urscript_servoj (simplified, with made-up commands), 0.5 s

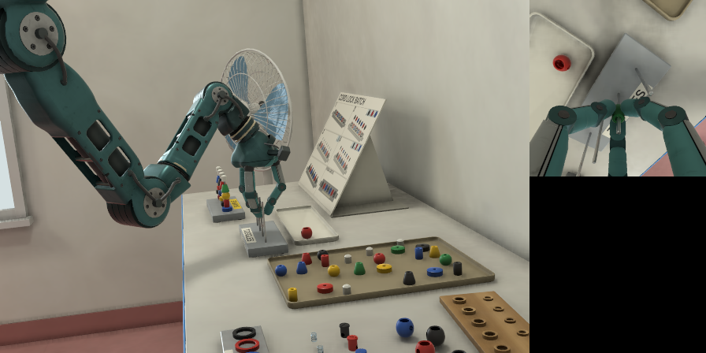R joints -36 26 107 -26 -99 -152, 474 223 858, 2 -2 -100, -100 8 -2, 9, tips 0 -12 152, 11 6 152, -12 7 152. Torso joints 591. Base. Camera 182 -1030 1163, 23 96 -18, 96 -25 -9
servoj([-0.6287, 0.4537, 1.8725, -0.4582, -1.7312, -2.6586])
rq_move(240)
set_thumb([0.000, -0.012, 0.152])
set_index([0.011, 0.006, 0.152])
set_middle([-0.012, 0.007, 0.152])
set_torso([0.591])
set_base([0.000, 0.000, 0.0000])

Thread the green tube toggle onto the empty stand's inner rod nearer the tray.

servoj([-0.6296, 0.3868, 1.8018, -0.4532, -1.6054, -2.5964])
rq_move(255)
set_thumb([0.000, -0.004, 0.148])
set_index([0.001, 0.001, 0.146])
set_middle([-0.002, 0.001, 0.146])
set_base([0.000, 0.000, 0.0002])
